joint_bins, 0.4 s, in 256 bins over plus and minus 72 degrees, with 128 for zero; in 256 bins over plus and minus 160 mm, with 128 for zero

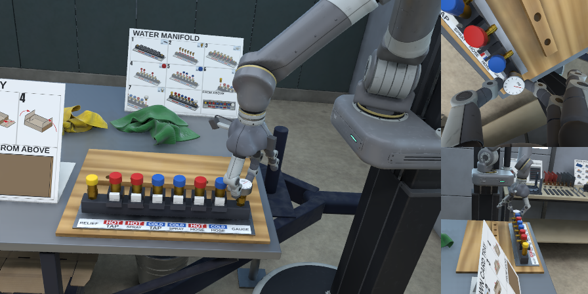R joints -66 34 -52 124 25 50 105, 451 144 117, -4 -4 -100, -65 -76 6, 40, tips 0 -34 176, 30 110 169, 0 29 178, -30 109 169. Torso joints 836. Camera 699 988 707, -18 -85 -49, -98 15 10

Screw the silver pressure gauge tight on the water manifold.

130 126 132 128 124 125 119 75 128 118 129 128 129 127 128 141 131 128 133 125 128
